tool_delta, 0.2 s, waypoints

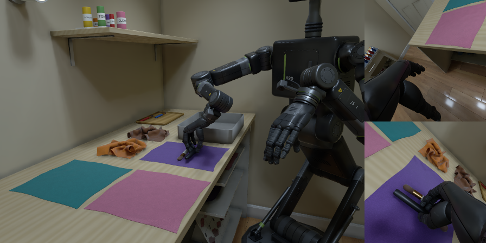R 37 363 1011, 0 100 0, -94 0 33, 12, tips 15 32 125, 21 59 126, 4 59 126, -12 55 121, -28 54 109. L 267 259 680, 0 100 0, 85 0 53, 96, tips 15 12 123, 21 -106 124, 4 -106 125, -13 -107 122, -28 -104 102. Base. Camera 1191, 0 24 97, 100 2 0

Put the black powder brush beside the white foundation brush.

R501499507500500500488t500510497i500494498m500498499r500499500l500500500 L500500500500500500500 B500500500
